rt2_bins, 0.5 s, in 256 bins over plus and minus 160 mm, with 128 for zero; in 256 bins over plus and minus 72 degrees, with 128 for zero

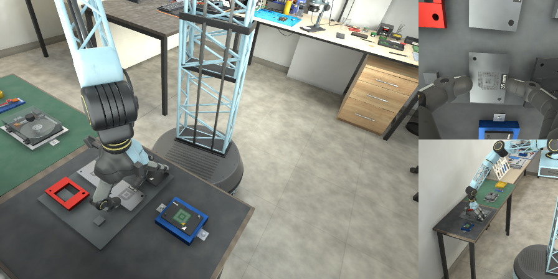R 742 80 19, -1 0 -100, -98 18 1, 46, tips 0 -35 159, 30 124 157, 0 35 162, -30 123 159. Camera 1052 370 572, -73 -21 -65, -36 93 11

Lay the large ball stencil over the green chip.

0 128 128 129 128 128 127 184 128 129 127 128 119 135 128 125 126 128 119 135
